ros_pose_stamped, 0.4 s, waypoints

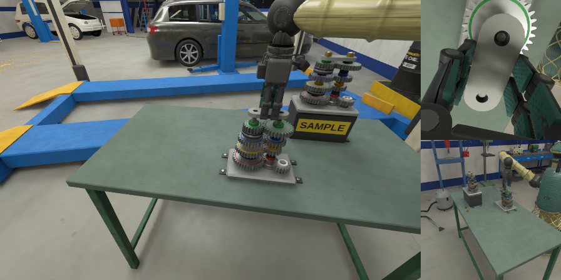R 599 -288 234, 0 0 -100, -94 35 0, 43. Base. Head -11 35. Camera 137 -18 482, 80 -16 -58, -20 -98 0
pose: {position: {x: 0.5994, y: -0.2875, z: 0.2344}, orientation: {x: 0.570, y: -0.821, z: 0.000, w: 0.002}}
gripper: {position: 0.0434}
base: {forward: 0.0000, left: 0.0000, turn_left: 0.000}
head: {pan: -0.198, tilt: 0.615}

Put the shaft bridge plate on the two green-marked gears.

pose: {position: {x: 0.5997, y: -0.2876, z: 0.2155}, orientation: {x: 0.570, y: -0.821, z: 0.000, w: 0.002}}
gripper: {position: 0.0335}
